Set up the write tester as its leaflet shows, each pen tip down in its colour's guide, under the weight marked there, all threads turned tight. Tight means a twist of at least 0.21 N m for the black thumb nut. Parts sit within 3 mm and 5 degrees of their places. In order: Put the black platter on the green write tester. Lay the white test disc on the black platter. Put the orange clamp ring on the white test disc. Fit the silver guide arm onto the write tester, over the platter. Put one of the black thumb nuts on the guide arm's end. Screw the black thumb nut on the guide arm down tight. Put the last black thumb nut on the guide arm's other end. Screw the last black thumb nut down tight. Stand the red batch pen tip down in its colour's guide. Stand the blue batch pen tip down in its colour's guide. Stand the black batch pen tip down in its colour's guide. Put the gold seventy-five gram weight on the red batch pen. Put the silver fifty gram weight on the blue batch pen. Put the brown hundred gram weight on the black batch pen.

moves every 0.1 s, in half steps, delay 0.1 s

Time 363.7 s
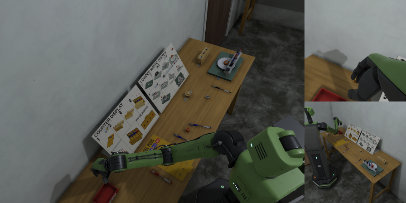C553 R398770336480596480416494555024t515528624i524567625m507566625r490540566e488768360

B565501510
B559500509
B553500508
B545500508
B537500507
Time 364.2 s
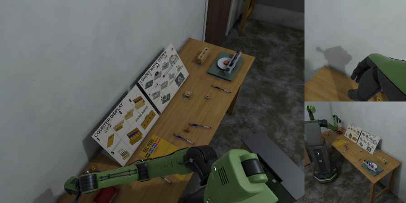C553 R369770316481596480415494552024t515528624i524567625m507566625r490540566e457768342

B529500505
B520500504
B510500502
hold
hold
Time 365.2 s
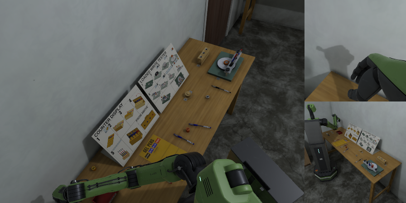C553 R360770308481596479414494550024t515528624i524567625m507566625r490540566e445768333

R503508517500506498500t500495500i500505500m500505500
R507520534501514494500t500492500i500508500m500508500
R509532554502520490500
R511540569502526488500
R513546579504530487500i500501500
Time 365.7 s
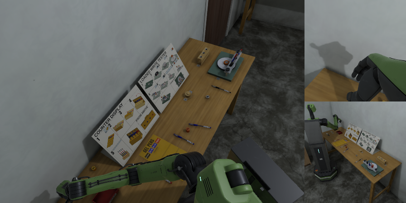C553 R362774316484597482420498560038t515520624i524574626m507573625r490540566e446768337

R515550583504532487500
R514550585506532487500
R516552588506532487500
R516550588506532489500
R516552588508532489500
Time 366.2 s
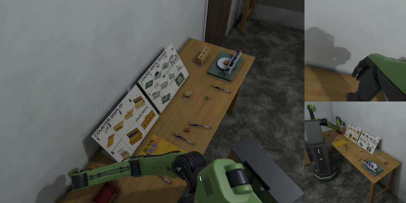C553 R366788338491599489440503580039t515520624i524575626m507574625r490540566e449769348

R516552590508530489500
R516552588508528489500
R515546580508522491500
R513540569507518493500
R511530555507512497500
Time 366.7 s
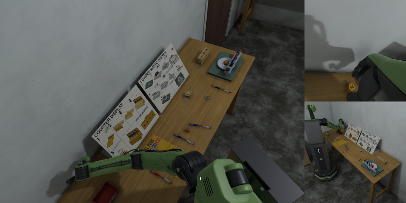C553 R370801360499600497461502592039t515520624i524575626m507574625r490540566e451768356

R508520538505508497500
R505510519
hold
hold
hold
R500520500500496500500
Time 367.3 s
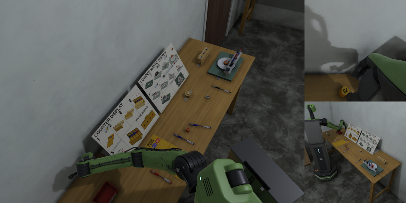C553 R371805367500600500466500594039t515520624i524575626m507574625r490540566e452767359

R500540500500492500500
R500550498500488500500
R500548498500488502500
R500544498500490500500
R500534500500492500500
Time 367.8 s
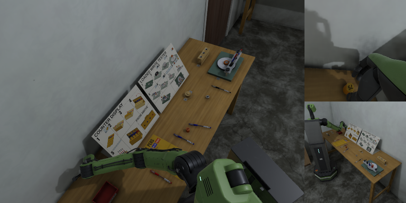C553 R371814367500600500459500591039t515520624i524575626m507574625r490540566e455770359

R498520500500494500500
hold
R500500498
hold
Rt500505500i500495500m500496500
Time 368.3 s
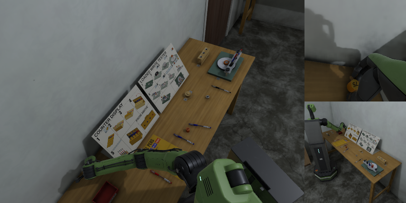C553 R371818367500600500456500590039t515520624i524575626m507574625r490540566e456771358

hold
Rt500505500i500495500m500496500
Rt500504500i500494500m500496500
Rt500504500i500495500m500496500
Rt500504500i500494500m500496500
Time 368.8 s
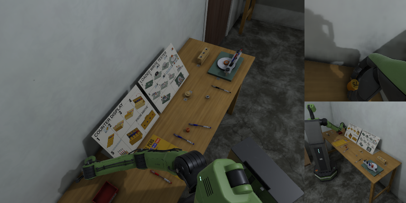C553 R371818367500600500456500590028t515525624i524568626m507569625r490540566e456771359

Rt500504500i500494500m500496500
Rt500504500i500494500m500496500
Rt500499500i500499500m500496501
Rm500496500
Rt500502499i500498499m499500500
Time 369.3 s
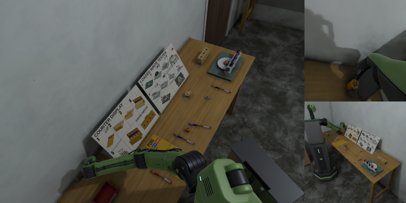C553 R371818367500600500456500590019t515528625i524562626m507563625r490540566e456771359

Rt500510498i499494499m500498499r500500499
Rt501515496i499492498m500496498r500500497
Ri499492498m500495498
Ri499492497m500494497r500500497
Ri498491497r500500497
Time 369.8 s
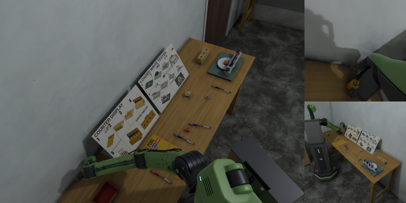C553 R371818367500600500456500590017t515530624i524561626m506562625r490540564e456771359

R500496500t502513497r500500497
R502478498500506500500r500500497
R505456493500510502500
R512434478500510502500r500501497
R521422461500504500500t502515496
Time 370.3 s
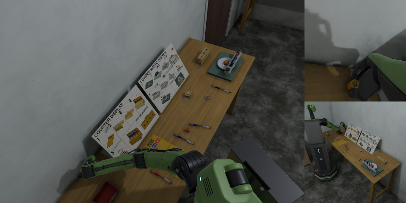C553 R371814366500600500459500591016t515530624i524561626m507562625r490540559e455771359

R532426438500492500500t503516495i498491497m499494498r500501498
R541442424500480498500t503518495i498490497r500501498
R543468420500470498500
R541486422500466500500r499501499
R539500425500462500500i498489496m500493497
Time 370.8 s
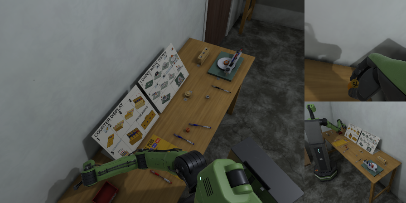C553 R379798351499600500450499587016t515530624i524561626m506562625r490542556e457773359

R534500429500462498500
R531500432500462498500
R531500434500462500500
R531502434500462500500
R531500434500462500500
